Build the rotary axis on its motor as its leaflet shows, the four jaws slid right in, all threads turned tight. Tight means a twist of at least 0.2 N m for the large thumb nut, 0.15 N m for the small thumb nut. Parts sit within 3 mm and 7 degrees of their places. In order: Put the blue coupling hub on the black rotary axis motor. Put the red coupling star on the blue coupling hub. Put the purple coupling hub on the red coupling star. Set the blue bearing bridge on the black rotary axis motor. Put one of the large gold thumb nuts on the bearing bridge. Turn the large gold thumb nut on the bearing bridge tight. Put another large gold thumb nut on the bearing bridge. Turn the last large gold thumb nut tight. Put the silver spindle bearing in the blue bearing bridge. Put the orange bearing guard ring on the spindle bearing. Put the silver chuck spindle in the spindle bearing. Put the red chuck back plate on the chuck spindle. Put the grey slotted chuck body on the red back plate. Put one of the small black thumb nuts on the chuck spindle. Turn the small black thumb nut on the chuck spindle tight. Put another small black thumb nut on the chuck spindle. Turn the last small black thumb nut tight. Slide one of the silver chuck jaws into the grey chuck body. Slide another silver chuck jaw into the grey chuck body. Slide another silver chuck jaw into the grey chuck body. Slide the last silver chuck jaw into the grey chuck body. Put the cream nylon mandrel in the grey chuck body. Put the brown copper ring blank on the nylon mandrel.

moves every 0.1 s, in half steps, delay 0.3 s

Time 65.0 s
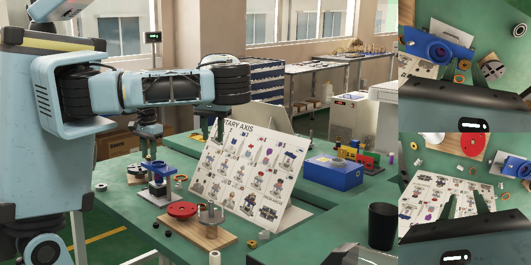C516 R511596565502600500409502542040e518537488 L453624602500600501412499548034e390576644

L501500498500394500500
L501500498500426500500e498516491
hold
L499500502500494500500
L500500500500500500485
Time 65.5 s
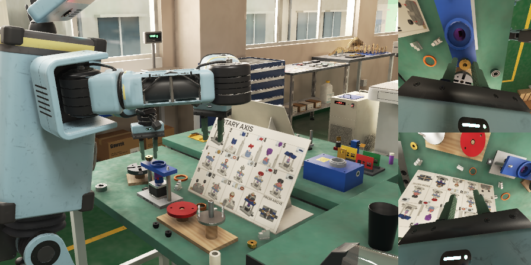C516 R511596565502600500409502542040e518537488 L453624602499600501411500455034e389582641

L500500500
hold
hold
hold
hold
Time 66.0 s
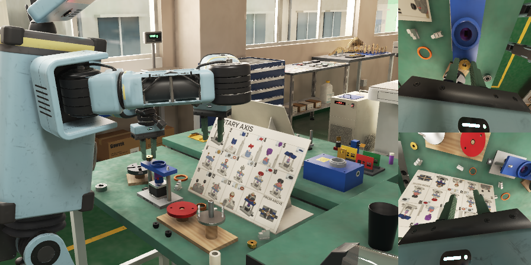C516 R511596565502600500409502542040e518537488 L453624602499600501414500449026e389582641

L502500501500544500504
L502500501500590500500
L500500500500608500500
L500500500500610500500e505468514
L500502500500610500500
L500502500500608500500
L500502500499608502500
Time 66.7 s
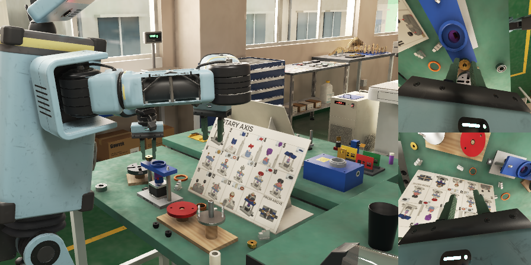C516 R511596565502600500409502542040e518537488 L453624602500600501400500509026e390577644

L500502500499608502500
L500502500500608500500e507472510
L500502500500608500500
L500502500500610500500
L499502502500610500500
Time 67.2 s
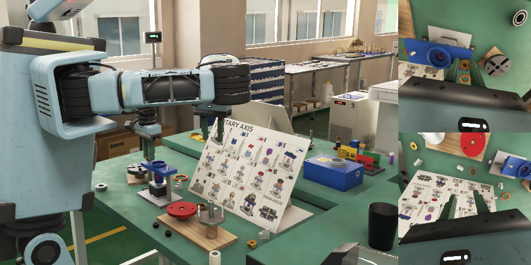C516 R511596565502600500409502542040e518537488 L453624602500600501454499589026e391570647

L499502502500608500500
L499502502500608500500e505476504
L499502502500608500500
L499502502502608501500
L499502502502610501500
